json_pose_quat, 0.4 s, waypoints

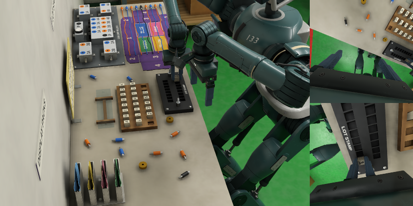R 304 -181 38, 0 0 -100, 98 -18 0, 19. L 360 188 239, 0 0 -100, 0 -100 0, 110. Base. Camera 830 1209 1083, -23 -75 -62, -95 31 -2
{"right": {"position": [0.304, -0.181, 0.038], "rotation": [0.001, 0.769, 0.639, -0.003], "gripper": 0.019}, "left": {"position": [0.360, 0.188, 0.239], "rotation": [0.000, 1.000, 0.000, 0.000], "gripper": 0.110}, "base": [0.000, 0.000, 0.000]}

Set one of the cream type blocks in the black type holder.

{"right": {"position": [0.304, -0.181, 0.035], "gripper": 0.000}}
